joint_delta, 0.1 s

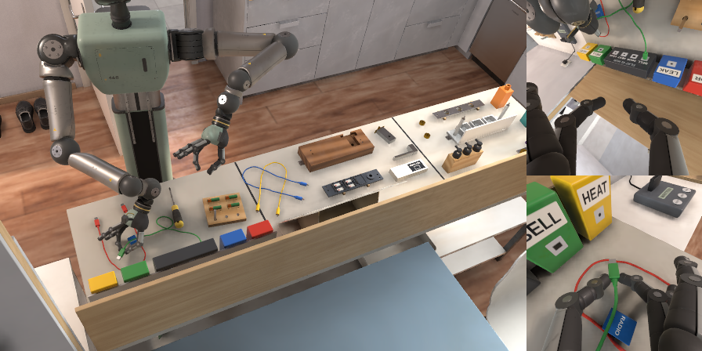R joints 47 7 -65 72 -59 -98 -122, 643 -81 45, 60 -49 -63, -60 -80 5, 9, tips 0 -14 144, 23 88 140, 0 13 146, -23 87 141. L joints 118 79 -110 133 -44 -8 58, 545 224 323, 63 -44 -64, 10 87 -49, 25, tips 0 22 145, 23 -102 129, 0 -20 146, -23 -102 129. Torso joints 845. Base. Camera 1575 116 1558, -61 19 -77, 20 98 7

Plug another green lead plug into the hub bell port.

R462524617614411481421491t500532480i500493504m500454464r500502499 L500501500501499499501501t500500500m500500500r500500500 B500500500
